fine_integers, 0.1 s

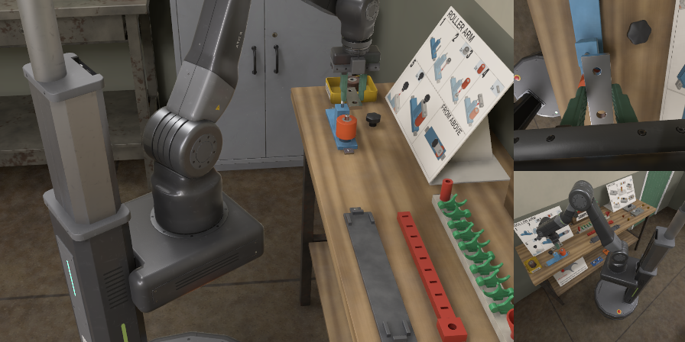R 563 46 125, 0 0 -100, 85 -53 0, 31. Base. Camera -466 -988 888, 48 67 -56, 81 -59 -2
56311,4581,12459,27488,15167,-92,3148,0,0,0

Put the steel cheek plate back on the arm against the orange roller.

55721,6036,11639,27533,15189,-80,2153,11,5,0
